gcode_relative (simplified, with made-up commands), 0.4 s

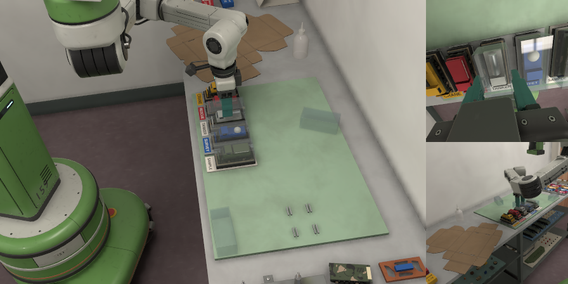R 545 218 92, 0 0 -100, 35 -94 0, 47. Base. Camera 802 -723 935, -22 67 -71, 97 23 -8

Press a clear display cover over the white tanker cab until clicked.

G91 G1 X0.0 Y0.3 Z-21.6 A0.0 B0.0 C0.0 S36.8
